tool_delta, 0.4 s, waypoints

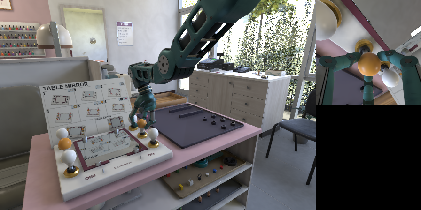R -79 334 761, -20 97 16, -77 -26 59, 36, tips 0 -25 152, 24 14 152, -23 13 152. Base. Camera 427, -1 30 95, 100 2 0

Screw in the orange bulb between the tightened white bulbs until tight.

R500501500500473604485t500511495i486491494m514490494 B500500500
